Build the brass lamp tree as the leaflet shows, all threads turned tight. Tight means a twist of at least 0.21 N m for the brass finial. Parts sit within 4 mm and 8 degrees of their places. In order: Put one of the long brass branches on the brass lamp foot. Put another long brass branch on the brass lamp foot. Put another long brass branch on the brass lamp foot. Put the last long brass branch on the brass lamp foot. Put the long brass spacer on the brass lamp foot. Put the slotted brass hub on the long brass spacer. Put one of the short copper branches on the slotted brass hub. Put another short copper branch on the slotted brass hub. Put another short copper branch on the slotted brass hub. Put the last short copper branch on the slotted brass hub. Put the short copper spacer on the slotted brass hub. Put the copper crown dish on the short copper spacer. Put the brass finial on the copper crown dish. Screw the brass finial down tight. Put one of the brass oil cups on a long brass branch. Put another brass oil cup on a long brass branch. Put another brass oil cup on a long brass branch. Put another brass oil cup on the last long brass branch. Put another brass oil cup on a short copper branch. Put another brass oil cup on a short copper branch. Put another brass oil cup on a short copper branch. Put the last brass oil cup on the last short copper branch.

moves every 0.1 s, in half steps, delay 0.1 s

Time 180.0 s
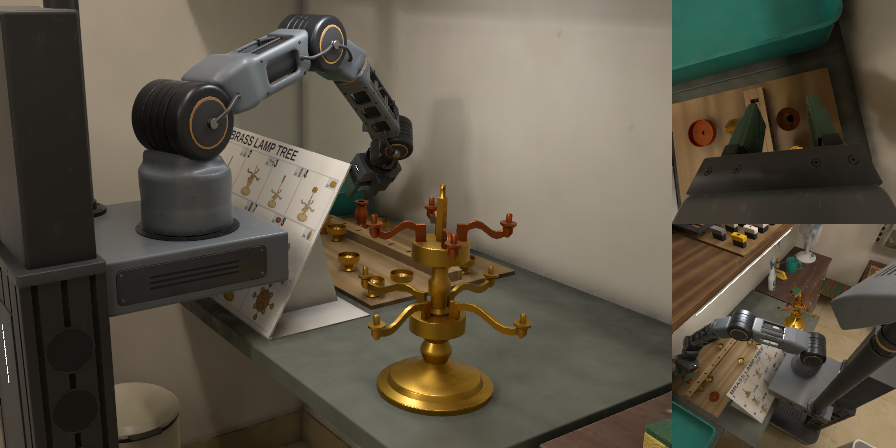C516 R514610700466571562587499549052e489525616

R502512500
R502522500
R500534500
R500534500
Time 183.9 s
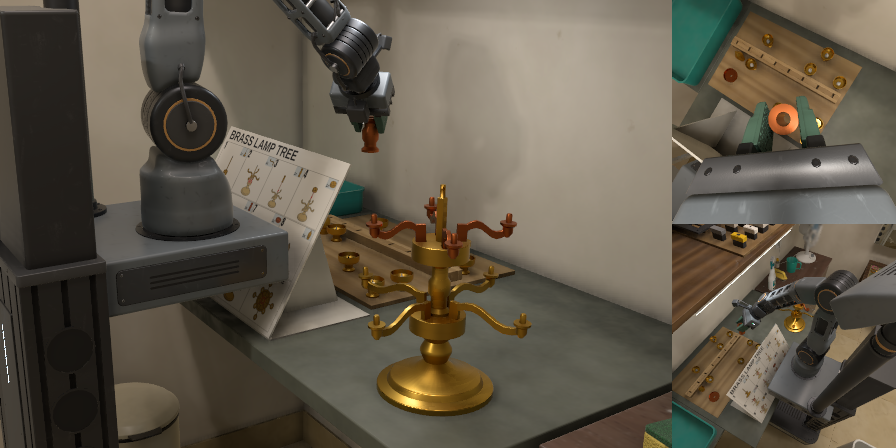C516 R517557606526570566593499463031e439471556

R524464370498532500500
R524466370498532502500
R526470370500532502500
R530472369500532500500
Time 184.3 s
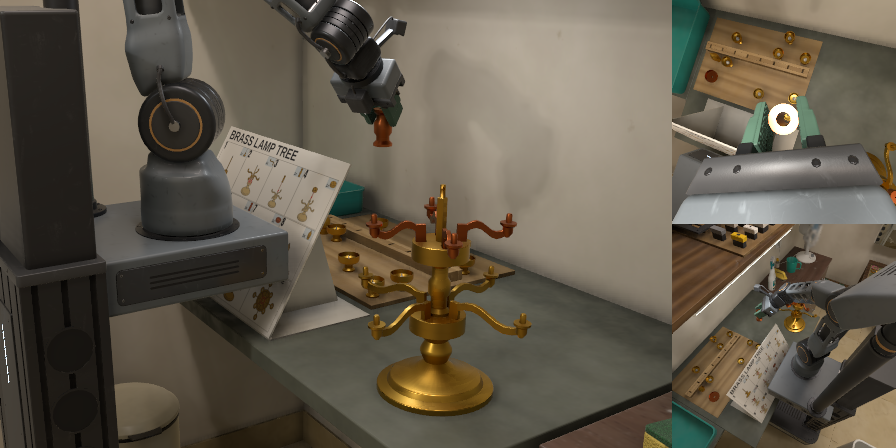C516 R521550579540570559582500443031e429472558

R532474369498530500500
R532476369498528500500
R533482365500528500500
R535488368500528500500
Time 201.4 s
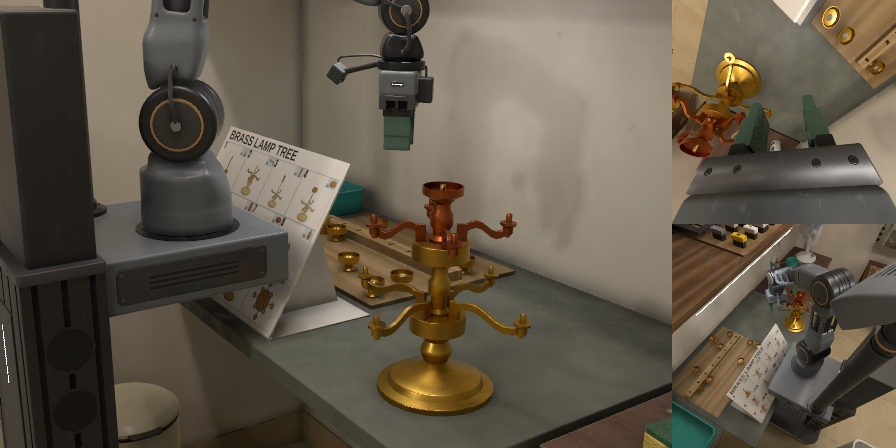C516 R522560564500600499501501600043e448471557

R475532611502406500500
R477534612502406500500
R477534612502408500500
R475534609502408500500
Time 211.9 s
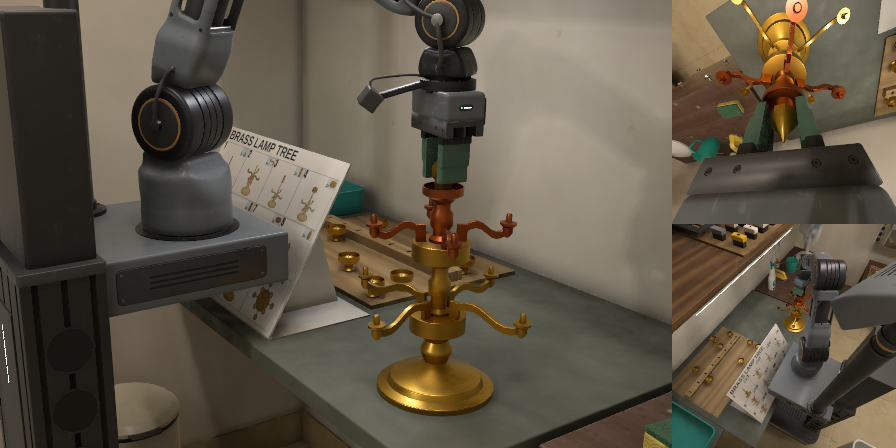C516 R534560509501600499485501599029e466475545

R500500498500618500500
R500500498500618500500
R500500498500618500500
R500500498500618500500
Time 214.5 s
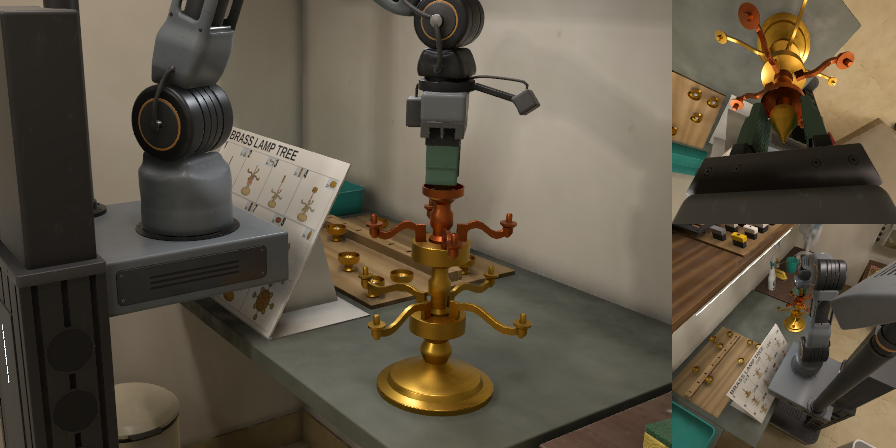C516 R534560509501600499480499402039e466475545

R500500498500452500500
R500500498500408500500
R500500498500384500500
R500500500500378500500
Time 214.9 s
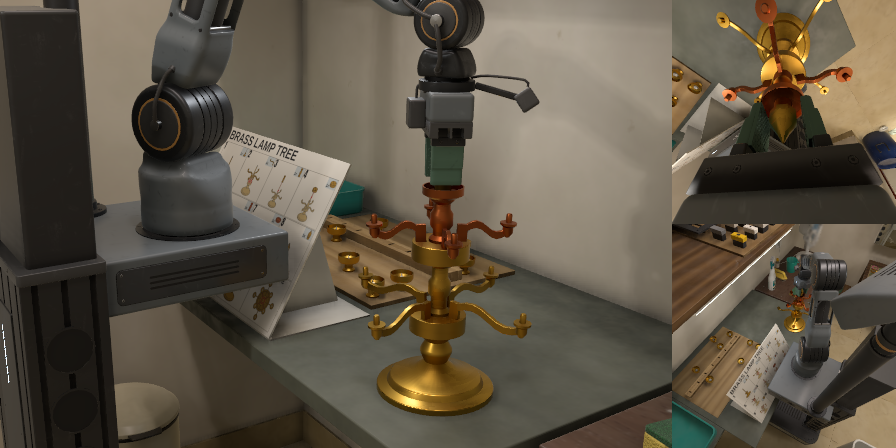C516 R534560508501600499524499403039e466475545

R502500500500378500500
R502500500500378500500
R502500498500378502500
R500500498500376502500
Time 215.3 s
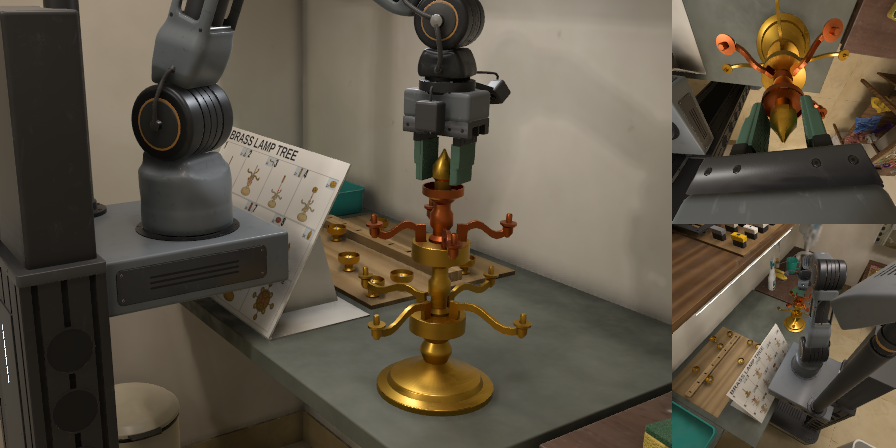C516 R534560508501600499590499456039e466475544

R500500500500378500500
R500500500500378500500
R502500500500378500500
R502500500500378500500
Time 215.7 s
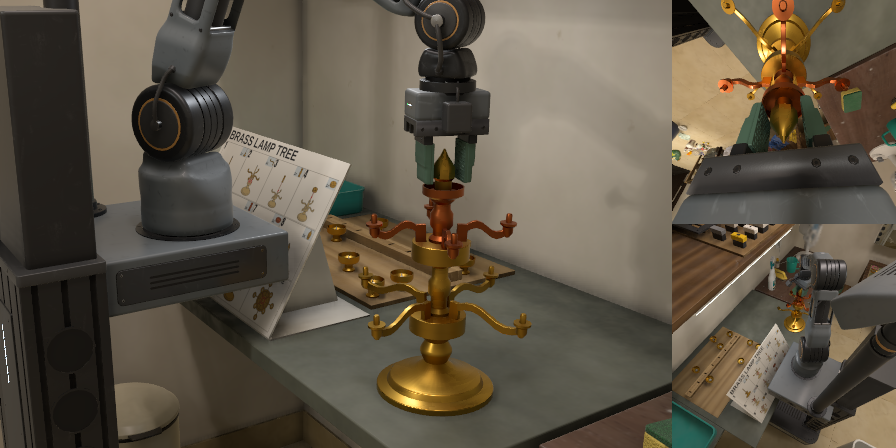C516 R534560508501600499591500541039e466475544

R502500502500378500500
R500500502500378500500
R500500502500378502500
R500500500500380502500
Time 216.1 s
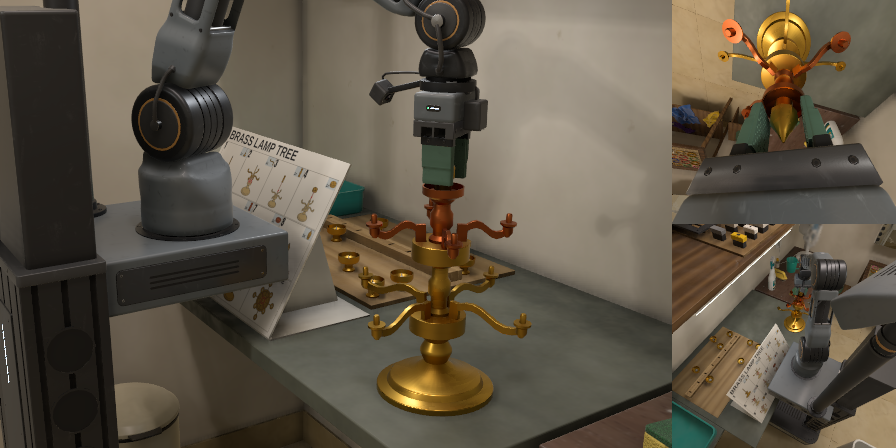C516 R534560509501600499526500596039e466475544

R500500502500378500500
R500500502500378500500
R500500502500378500500
R500500500500378500500
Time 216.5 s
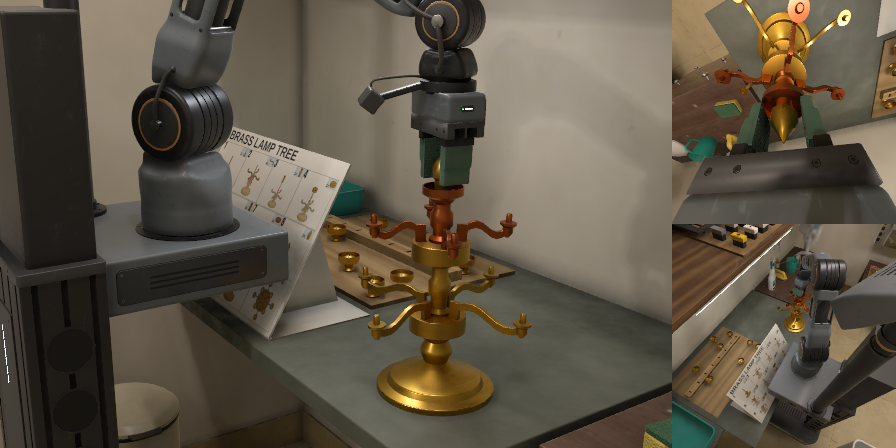C516 R534560509501600499443501582039e466475545

R500500500500376500500
R498500500500378500500
R498500502500378500500
R498500500500378500500
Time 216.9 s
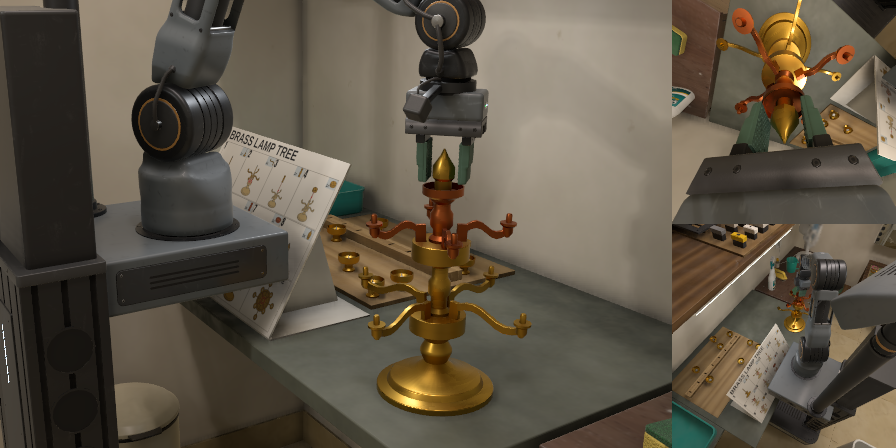C516 R534560509501600500400501508039e466475545

R498498500500378500500
R500498500500386500461
R500500500500426500500
R500500500500472500500
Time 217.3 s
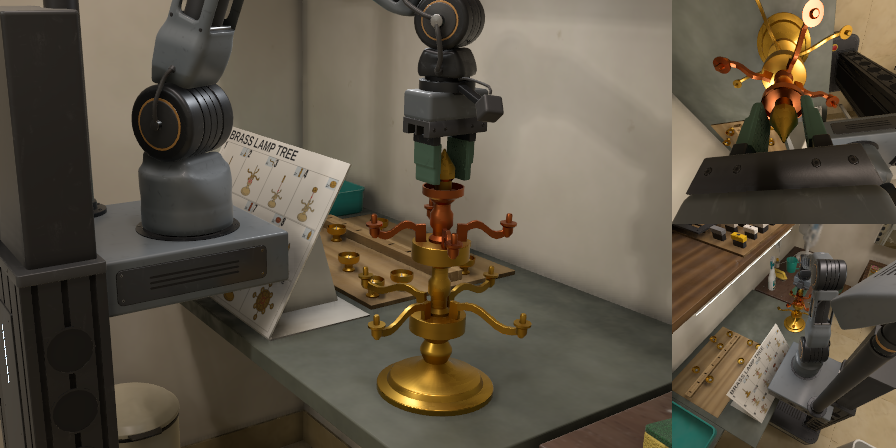C516 R534560509501600500426500433039e466475545

hold
hold
R500500500500500500500
R500500500500508500500
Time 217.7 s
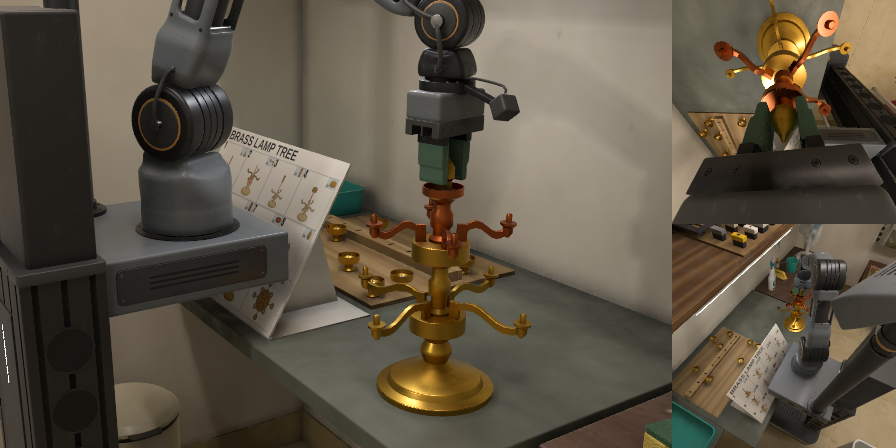C516 R534560509501600500430500429029e466475545

R500500500500548500500
R502500500500594500500
R502500500500618500500
R502500500500622500500
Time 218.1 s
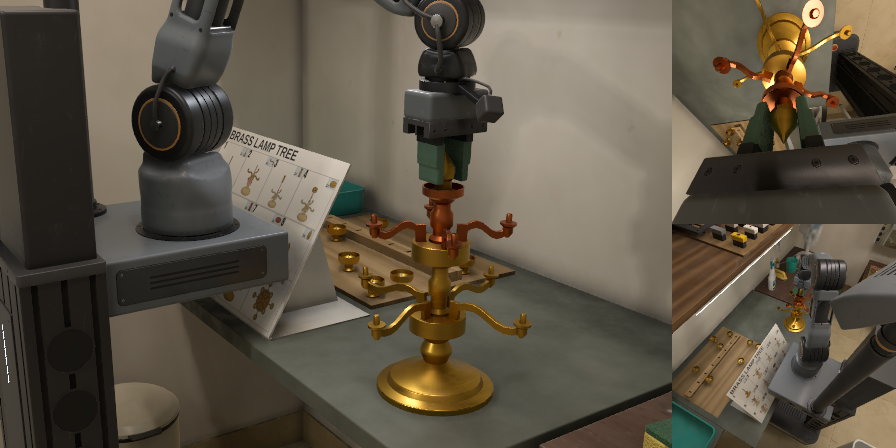C516 R534560509501600500406500465029e466475545

R502500500500622500500
R502500500500622500500
R502500500500622500500
R502500500500622500500
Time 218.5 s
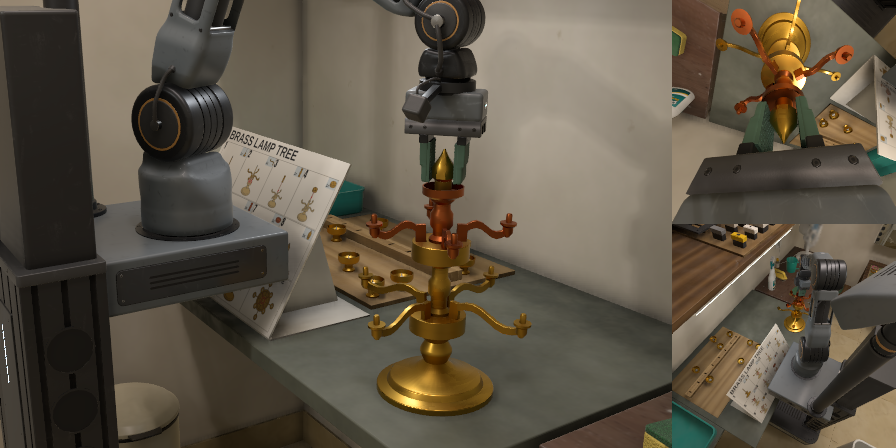C516 R534560509501600500413501550029e466475545

R502500498500624500500
R502500498500624500500
R502500498500622500500
R502500498500622500500
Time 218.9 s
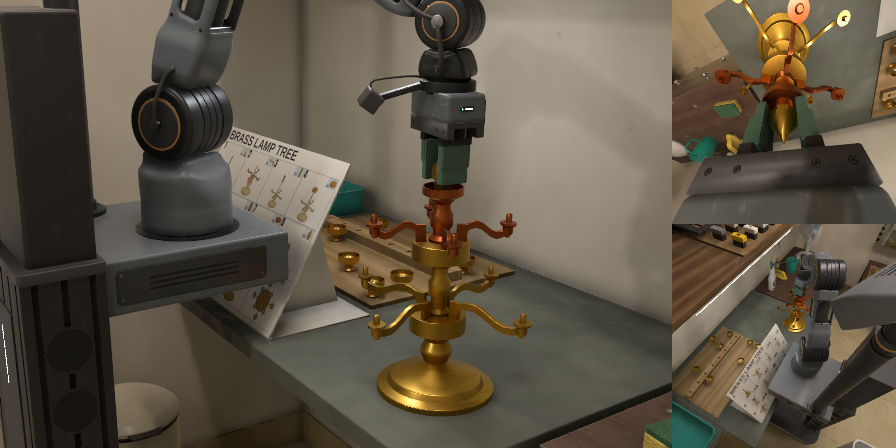C516 R534560509501600500473501596029e466475544

R500500498500622500500
R500500498500622500500
R500500498500622500500
R500500498500622500500
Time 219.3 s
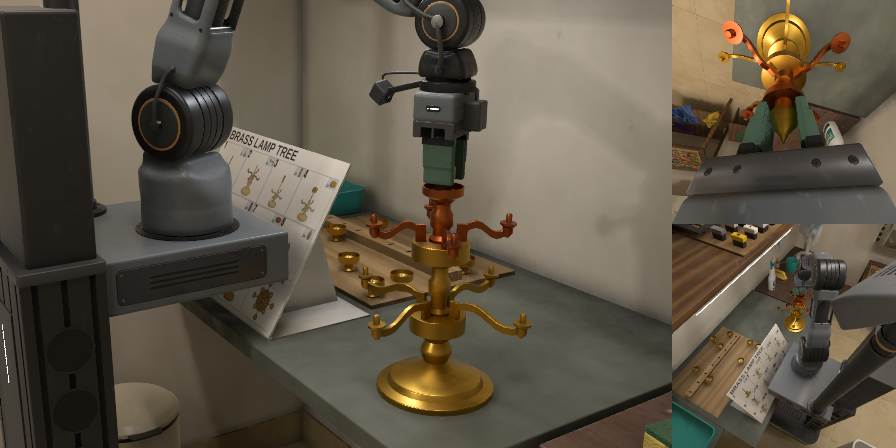C516 R534560509501600499565500576029e466475544

R500500498500622500500
R500500498500622500500
R500500500500622500500
R500500500500622500500
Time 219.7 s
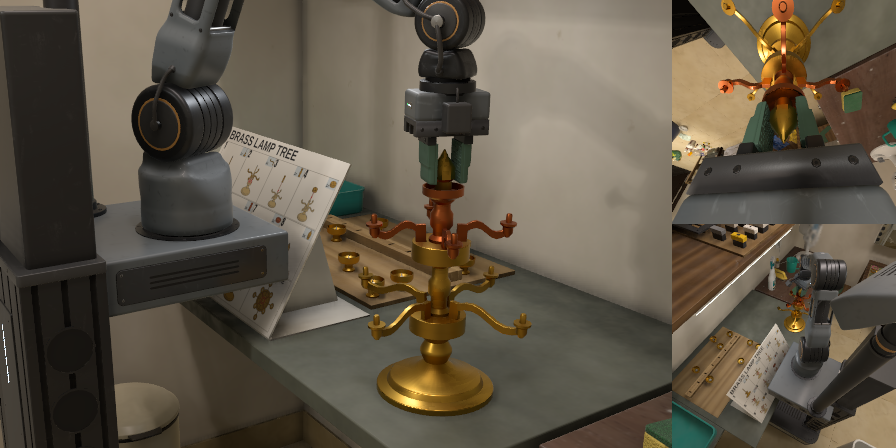C516 R534560508501600499600499499029e466475544

R500500500500622500500
R500500500500622500500
R500500500500622500500
R500500500500622500500
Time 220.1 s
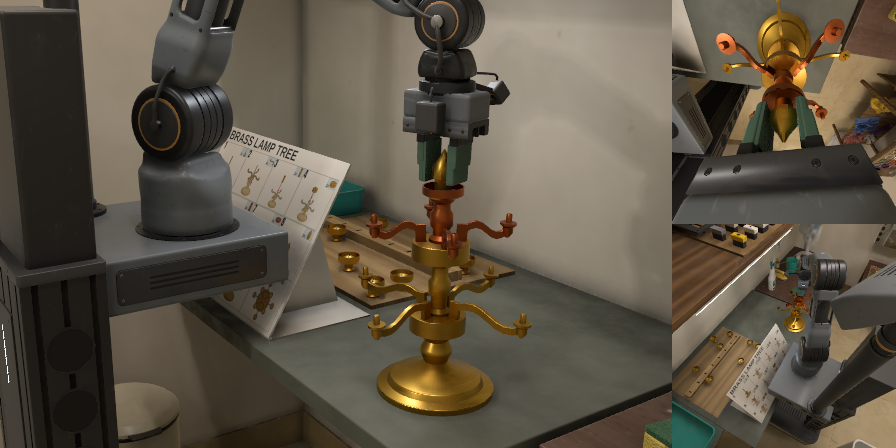C516 R534560509501600499563499422029e466475544

R500500500500622500500
R500500500500616500500
R500500500500574500500
hold
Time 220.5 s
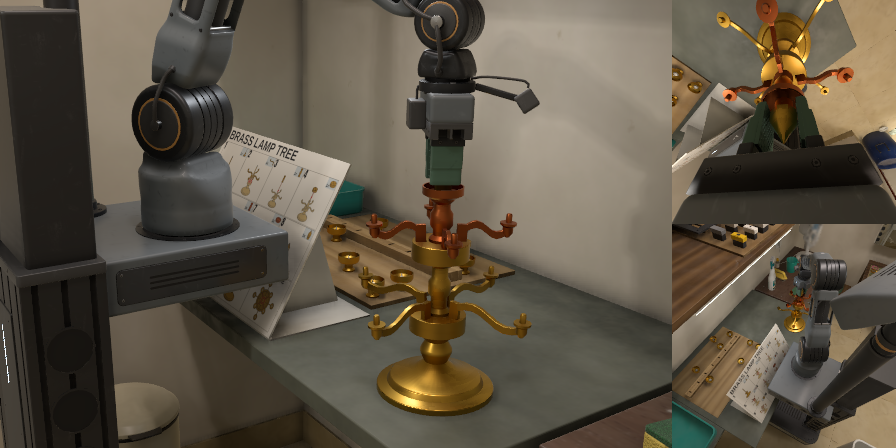C516 R534560509500600500486500401029e466475544

hold
R500500500500500500500
hold
R500500500500500500510
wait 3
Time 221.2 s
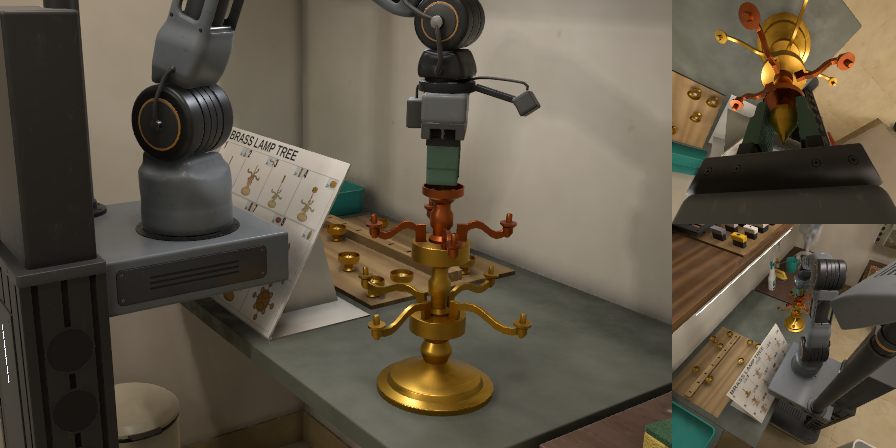C516 R534560509500600500481500402033e466475545

hold
hold
R500500500500492500500
R500500500500452500500
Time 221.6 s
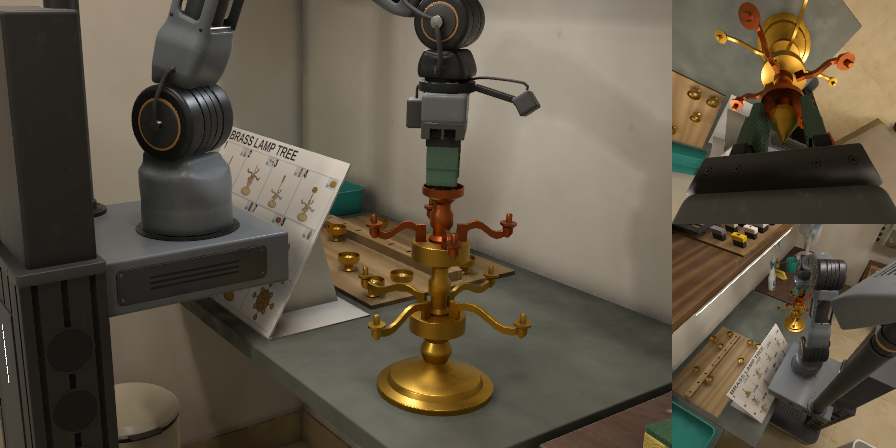C516 R534560509500600500483500402039e466475544

R500500498500408500500
R500500498500384500500
R500500498500380500500
R500500500500378500500
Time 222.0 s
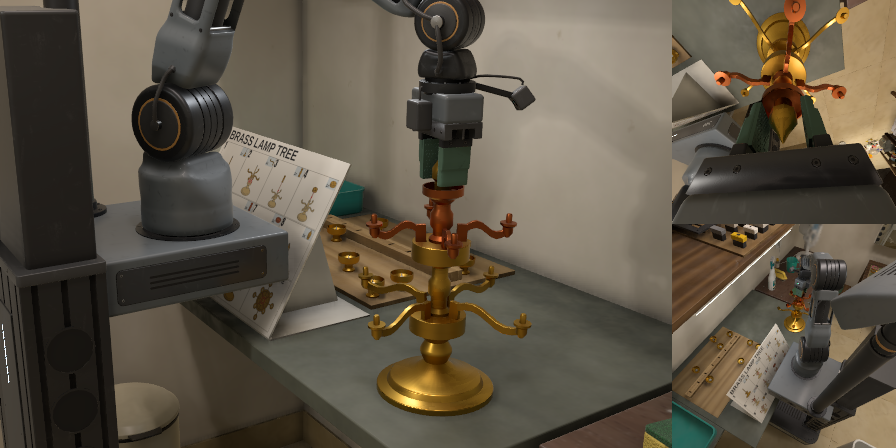C516 R534560508501600499554499416039e466475544

R500500500500378500500
R502500500500378500500
R502500500500378500500
R502500500500376500500
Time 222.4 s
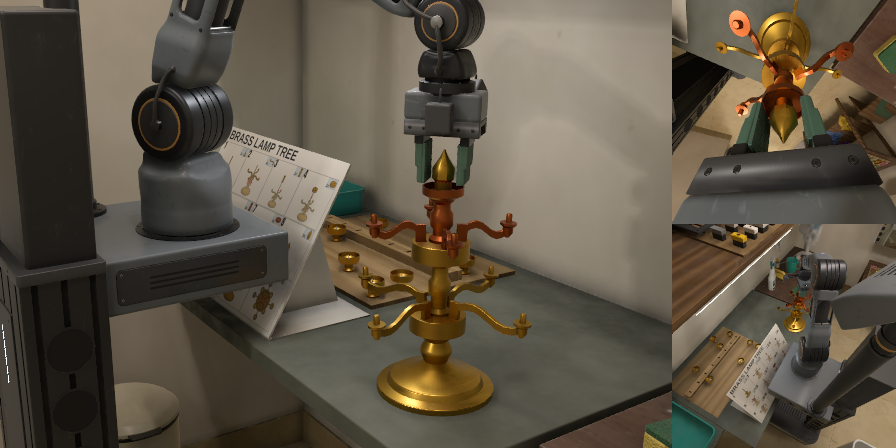C516 R534560508501600499599499488039e466475544

R502500500500378500500
R502500500500378500500
R500500500500380500500
R500500500500378500500
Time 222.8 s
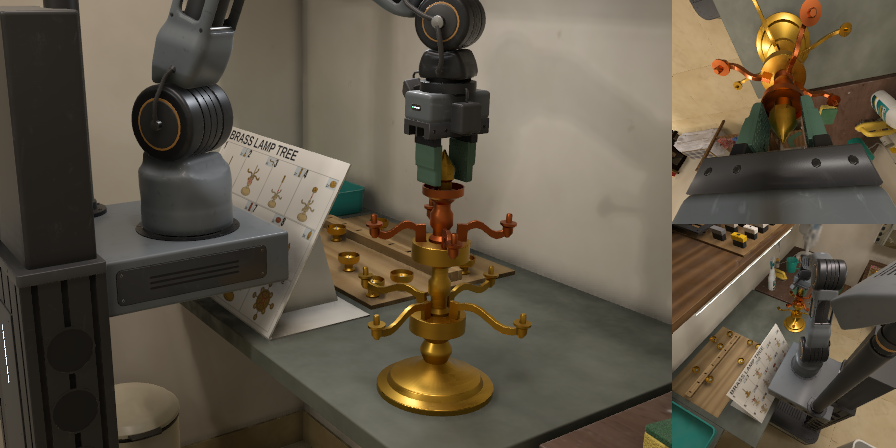C516 R534560508501600499573500568039e466475544

R500500500500378500500
R502500502500378502500
R500500502500378500500
R500500502500378500500
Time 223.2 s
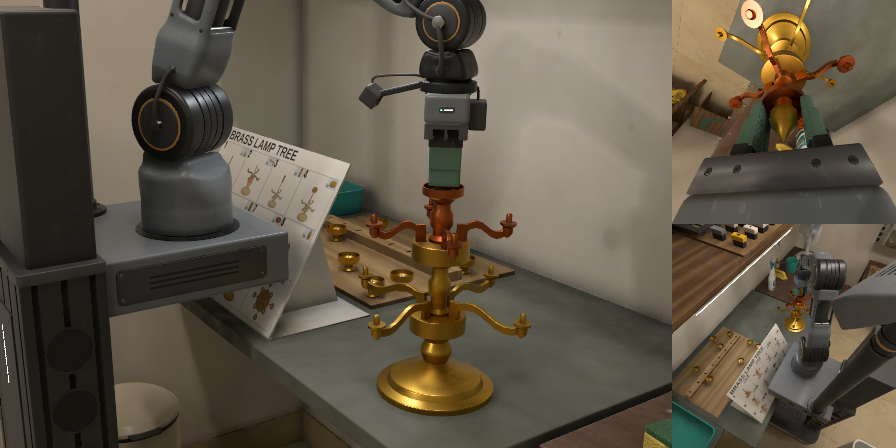C516 R535560509501600500493500600039e466475544

R500500500500378500500
R500500500500378500500
R500500502500378500500
R498498502500380500500
